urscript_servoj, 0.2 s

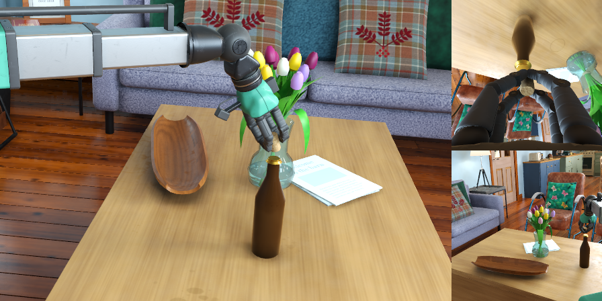R joints 15 117 142 0 -62 -90, 875 -219 276, 45 -12 -89, 26 97 0, 0, tips 19 -4 146, 18 7 147, -18 6 146, -18 -5 146. Torso joints 564. Camera 14 -1040 751, 61 69 -39, 76 -64 6
servoj([0.2608, 0.117, 0.142, 0.0037, -1.0892, -1.5728])
rq_move(255)
set_thumb([0.019, -0.004, 0.146])
set_index([0.018, 0.007, 0.147])
set_middle([-0.018, 0.006, 0.146])
set_ring([-0.018, -0.005, 0.146])
set_torso([0.564])

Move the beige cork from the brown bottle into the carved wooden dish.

servoj([0.2181, 0.110, 0.135, -0.0016, -1.0251, -1.5640])
set_thumb([0.018, 0.005, 0.142])
set_index([0.018, -0.006, 0.140])
set_middle([-0.018, -0.007, 0.140])
set_ring([-0.018, 0.007, 0.140])
